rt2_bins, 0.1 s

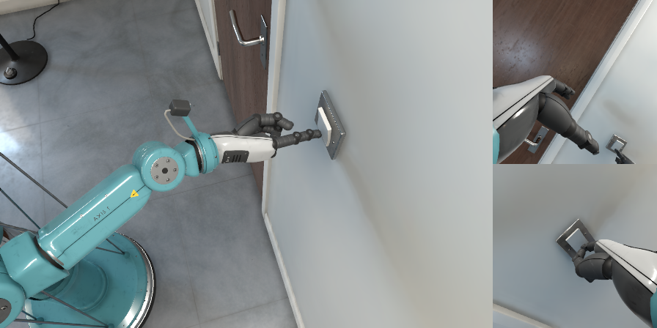R 671 -35 1177, 65 73 -21, 72 -68 -14, 0, tips 32 83 87, 23 131 110, 6 40 64. L 477 244 1321, 57 -81 -12, -81 -52 -28, 96, tips 15 12 123, 21 -106 124, 4 -106 125. Camera 531 -396 1741, 10 44 -89, 96 -27 -2

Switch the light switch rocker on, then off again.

0 128 128 128 128 128 128 255 128 128 128 129 128 128 128 128 128 128 128 128 128 128 128 0 128 128 128 128 128 128 128 128 128
